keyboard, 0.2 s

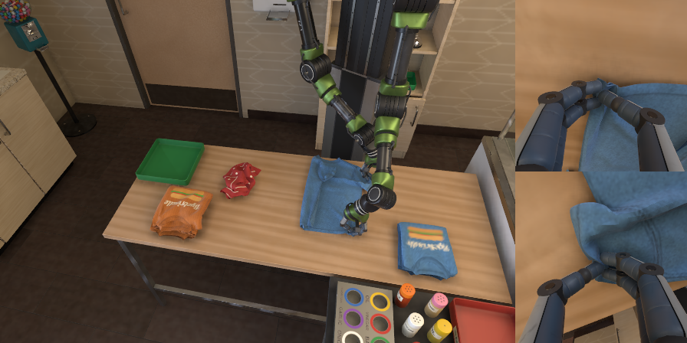R 437 1174 1031, -2 100 2, -79 -3 61, 0, tips 0 -5 140, 12 7 143, -12 7 144. L 308 1174 758, 3 100 -1, -98 3 22, 0, tips 0 5 140, 12 -7 143, -12 -5 143. Base. Camera 1190, -4 73 68, 100 6 0

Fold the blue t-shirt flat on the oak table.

R> thumb 0 1 0 L> middle 0 1 0
